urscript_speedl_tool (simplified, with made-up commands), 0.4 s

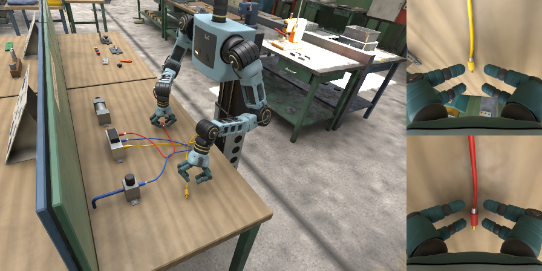R -155 751 1058, -1 100 -1, -94 -1 -35, 25, tips 19 -21 109, 19 21 109, -19 20 109, -19 -21 109. L 12 710 636, -21 92 -35, 97 24 4, 26, tips 19 21 109, 19 -21 109, -19 -21 109, -19 21 109. Base. Camera 757, 5 60 80, 100 -8 0

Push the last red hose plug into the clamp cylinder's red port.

right: speedl(in_tool([-0.001, 0.001, 0.021, 0.00, 0.00, 0.00]), a=5)
right: rq_move(235)
right: set_thumb([0.000, 0.017, 0.000])
right: set_index([0.000, -0.015, 0.000])
right: set_middle([0.000, -0.016, 0.000])
right: set_ring([0.000, 0.016, 0.000])
left: speedl(in_tool([0.000, 0.001, -0.001, 0.00, 0.00, 0.00]), a=5)
left: rq_move(196)
left: set_thumb([0.000, 0.000, 0.000])
left: set_index([0.000, 0.000, 0.000])
left: set_middle([0.000, 0.000, 0.000])
left: set_ring([0.000, 0.000, 0.000])
set_base([0.000, 0.000, 0.000])
